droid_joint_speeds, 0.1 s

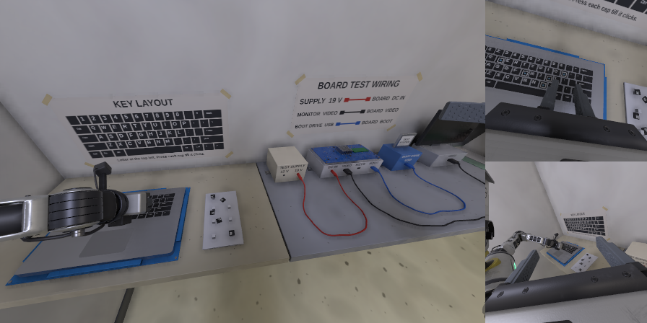R joints 17 45 68 143 -53 88 16, 228 -251 382, 62 78 -7, 78 -62 -11, 110. L joints 96 61 -115 126 -145 60 85, 485 231 65, 69 0 -72, 0 -100 0, 30. Torso joints 395. Base. Camera 127 -13 436, 81 -12 -57, -15 -99 0

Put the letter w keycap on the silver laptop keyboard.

[-0.03, -0.09, 0.02, 0.03, 0.00, 0.05, -0.04, 0.00, -0.23, -0.75, 0.23, 0.17, 0.04, 0.72, 0.57, 0.73, 0.019, 0.000, 0.000, 0.00]
